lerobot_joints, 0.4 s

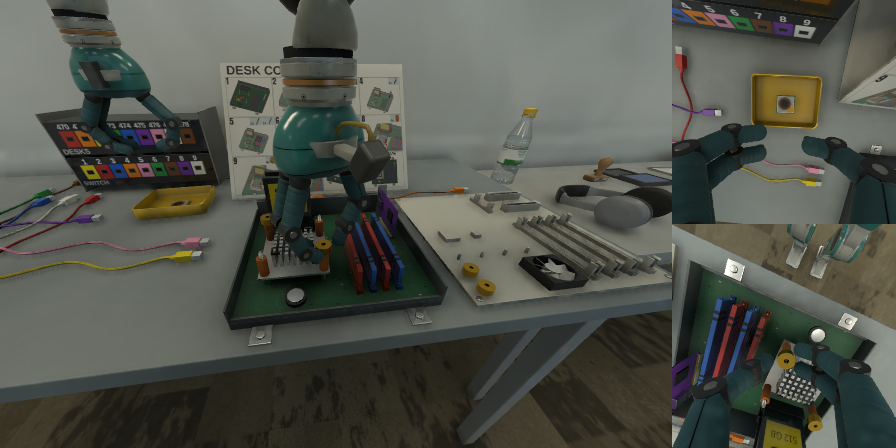R joints 94 39 -82 105 85 -80 -30, 411 -30 71, 1 0 -100, -43 90 -1, 21, tips 0 -20 145, 12 19 146, -12 18 146. L joints 91 46 -70 52 -94 84 -62, 647 263 126, 9 1 -100, 6 -100 -1, 33, tips 0 26 130, 12 -24 131, -12 -25 131. Torso joints 467. Base. Head -8 33. Camera 196 -13 235, 83 -12 -54, -14 -99 0
{"right_j1.pos": 93.8, "right_j2.pos": 39.2, "right_j3.pos": -82.2, "right_j4.pos": 105.0, "right_j5.pos": 84.5, "right_j6.pos": -79.8, "right_j7.pos": -29.8, "right_grip.pos": 17, "right_thumb_x.pos": 0.0, "right_thumb_y.pos": -19.9, "right_thumb_z.pos": 145.0, "right_index_x.pos": 11.5, "right_index_y.pos": 18.5, "right_index_z.pos": 146.2, "right_middle_x.pos": -11.5, "right_middle_y.pos": 18.1, "right_middle_z.pos": 146.3, "left_j1.pos": 91.3, "left_j2.pos": 46.2, "left_j3.pos": -70.1, "left_j4.pos": 52.0, "left_j5.pos": -94.0, "left_j6.pos": 84.3, "left_j7.pos": -61.5, "left_grip.pos": 26, "left_thumb_x.pos": 0.0, "left_thumb_y.pos": 26.0, "left_thumb_z.pos": 130.1, "left_index_x.pos": 11.5, "left_index_y.pos": -24.5, "left_index_z.pos": 130.7, "left_middle_x.pos": -11.5, "left_middle_y.pos": -24.6, "left_middle_z.pos": 130.9, "t1.pos": 466.5, "forward.pos": 0.0, "left.pos": 0.0, "turn_left.pos": 0.0, "pan.pos": -8.1, "tilt.pos": 32.9}

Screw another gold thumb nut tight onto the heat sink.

{"right_j1.pos": 94.6, "right_j2.pos": 38.9, "right_j3.pos": -83.1, "right_j4.pos": 104.5, "right_j5.pos": 85.1, "right_j6.pos": -79.2, "right_j7.pos": -80.0, "right_grip.pos": 17, "right_thumb_x.pos": 0.0, "right_thumb_y.pos": -20.1, "right_thumb_z.pos": 145.2, "right_index_x.pos": 11.5, "right_index_y.pos": 19.3, "right_index_z.pos": 146.1, "right_middle_x.pos": -11.5, "right_middle_y.pos": 18.0, "right_middle_z.pos": 146.3, "left_j1.pos": 91.2, "left_j2.pos": 46.1, "left_j3.pos": -70.1, "left_j4.pos": 51.8, "left_j5.pos": -94.0, "left_j6.pos": 84.3, "left_j7.pos": -61.6, "left_grip.pos": 26, "left_thumb_x.pos": 0.0, "left_thumb_y.pos": 26.3, "left_thumb_z.pos": 130.1, "left_index_x.pos": 11.5, "left_index_y.pos": -24.1, "left_index_z.pos": 130.8, "left_middle_x.pos": -11.5, "left_middle_y.pos": -24.1, "left_middle_z.pos": 130.8, "t1.pos": 466.9, "forward.pos": 0.0, "left.pos": -0.2, "turn_left.pos": 0.0, "pan.pos": -8.1, "tilt.pos": 32.9}
